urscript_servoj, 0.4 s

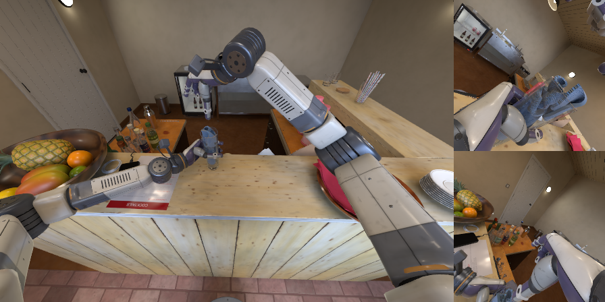R joints 84 10 -53 89 61 -74 27, 585 114 1372, 15 28 -95, 68 67 30, 71, tips 15 -12 123, 15 106 123, 6 44 75, -10 40 66, -21 39 60. L joints 57 52 -77 109 135 8 20, 575 47 1201, 9 -99 -7, -100 -9 1, 30, tips 15 -6 124, 29 -58 128, 4 -44 124, -12 -55 121, -28 -73 110. Torso joints 865. Base. Head 2 42. Camera 133 3 1583, 74 3 -67, 3 -100 0
servoj([1.4626, 0.1710, -0.9254, 1.5516, 1.0663, -1.2983, 0.4672]) # right
rq_move(66) # right
set_thumb([0.015, -0.012, 0.123]) # right
set_index([0.015, 0.106, 0.123]) # right
set_middle([0.006, 0.044, 0.075]) # right
set_ring([-0.010, 0.040, 0.066]) # right
set_little([-0.021, 0.039, 0.060]) # right
servoj([0.9864, 0.9155, -1.3428, 1.8995, 2.3592, 0.1438, 0.3508]) # left
rq_move(175) # left
set_thumb([0.015, -0.006, 0.124]) # left
set_index([0.029, -0.058, 0.128]) # left
set_middle([0.004, -0.044, 0.124]) # left
set_ring([-0.012, -0.055, 0.121]) # left
set_little([-0.028, -0.073, 0.110]) # left
set_torso([0.865])
set_base([0.000, 0.000, 0.0000])
set_head([0.0343, 0.7334])

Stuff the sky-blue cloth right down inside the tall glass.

servoj([1.4347, 0.1713, -0.9462, 1.6042, 1.0250, -1.2974, 0.5196]) # right
set_index([0.015, 0.106, 0.124]) # right
set_middle([0.006, 0.044, 0.074]) # right
servoj([0.9742, 0.9125, -1.3280, 1.8963, 2.3478, 0.1379, 0.3513]) # left
rq_move(216) # left
set_thumb([0.017, -0.030, 0.123]) # left
set_index([0.020, -0.036, 0.120]) # left
set_middle([0.004, -0.041, 0.122]) # left
set_little([-0.028, -0.073, 0.109]) # left
